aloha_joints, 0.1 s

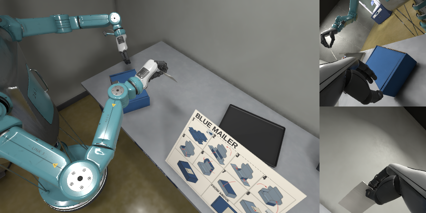R joints 69 53 -68 115 -10 -39 83, 622 -162 1114, 77 26 -58, 55 18 81, 0, tips 16 41 123, 22 50 125, 4 52 124. L joints 72 36 -61 58 108 -77 -93, 578 213 917, 19 -15 -97, 20 97 -11, 30, tips 15 -24 124, 21 -69 126, 4 -70 125. Torso joints 309. Base. Camera 360 -682 1622, 27 55 -79, 90 -43 1
[1.249, 0.627, -1.057, 1.018, 1.893, -1.344, -1.629, 0.32, 0.015, -0.024, 0.124, 0.021, -0.069, 0.126, 0.004, -0.070, 0.125, 1.211, 0.933, -1.193, 2.009, -0.180, -0.686, 1.447, 0.00, 0.016, 0.041, 0.123, 0.022, 0.050, 0.125, 0.004, 0.052, 0.124, 0.309, 0.000, 0.000, 0.000]

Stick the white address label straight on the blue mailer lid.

[1.250, 0.628, -1.057, 1.020, 1.893, -1.344, -1.628, 0.32, 0.015, -0.024, 0.124, 0.021, -0.069, 0.126, 0.004, -0.070, 0.125, 1.154, 0.807, -1.234, 2.069, -0.309, -0.916, 1.455, 0.00, 0.020, 0.059, 0.116, 0.019, 0.033, 0.116, 0.005, 0.045, 0.120, 0.309, 0.000, 0.000, 0.000]
